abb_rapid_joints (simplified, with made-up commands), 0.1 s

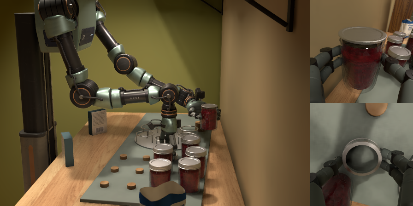R joints 11 -2 85 -2 -96 -111, 478 -223 38, 0 0 -100, -36 93 0, 64, tips 0 -41 145, 12 40 147, -12 40 146. L joints 31 -12 36 -93 56 158, 632 -94 154, 41 -91 -11, -91 -41 0, 61, tips 0 39 145, 12 -39 147, -12 -40 147. Torso joints 932. Base. Camera 541 -1708 587, -8 97 -23, 100 8 -1
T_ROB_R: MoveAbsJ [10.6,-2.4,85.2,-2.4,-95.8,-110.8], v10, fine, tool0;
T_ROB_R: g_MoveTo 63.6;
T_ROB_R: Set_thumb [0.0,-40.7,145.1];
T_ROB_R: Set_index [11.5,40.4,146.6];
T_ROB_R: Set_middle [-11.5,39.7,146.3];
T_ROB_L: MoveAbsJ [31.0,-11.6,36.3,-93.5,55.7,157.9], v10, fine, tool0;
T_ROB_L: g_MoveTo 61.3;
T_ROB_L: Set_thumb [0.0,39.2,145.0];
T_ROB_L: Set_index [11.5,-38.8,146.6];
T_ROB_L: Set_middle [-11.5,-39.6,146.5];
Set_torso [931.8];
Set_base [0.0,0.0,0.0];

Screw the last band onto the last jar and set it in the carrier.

T_ROB_R: MoveAbsJ [10.7,-3.3,91.5,-3.3,-101.5,-115.1], v300, fine, tool0;
T_ROB_R: g_MoveTo 48.8;
T_ROB_R: Set_thumb [0.0,-12.4,138.3];
T_ROB_R: Set_index [11.5,17.5,142.6];
T_ROB_R: Set_middle [-11.5,15.9,142.3];
T_ROB_L: MoveAbsJ [30.8,-11.6,36.5,-93.5,55.8,158.0], v10, fine, tool0;
T_ROB_L: g_MoveTo 46.6;
T_ROB_L: Set_thumb [0.0,3.0,133.3];
T_ROB_L: Set_index [11.5,-9.0,138.8];
T_ROB_L: Set_middle [-11.5,-8.7,139.6];
Set_base [0.0,-0.1,0.0];
